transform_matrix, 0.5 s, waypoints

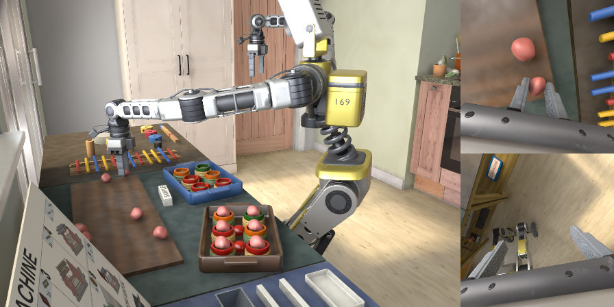R 350 -307 311, 0 0 -100, 0 -100 0, 110. L 607 329 46, -1 0 -100, 29 -96 0, 28. Base. Camera -219 1364 502, 37 -88 -30, -92 -38 -2
right matrix: 1.000 0.000 0.000 0.350 0.000 -1.000 0.000 -0.307 0.000 0.000 -1.000 0.311; gripper: 0.110
left matrix: 0.958 0.288 -0.005 0.607 0.288 -0.958 0.002 0.329 -0.005 -0.003 -1.000 0.046; gripper: 0.028
base: 0.000 0.000 0.000

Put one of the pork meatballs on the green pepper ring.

right matrix: 1.000 0.000 0.000 0.349 0.000 -1.000 0.000 -0.308 0.000 0.000 -1.000 0.311
left matrix: 0.957 0.289 -0.001 0.544 0.289 -0.957 0.003 0.291 0.000 -0.003 -1.000 0.092; gripper: 0.027
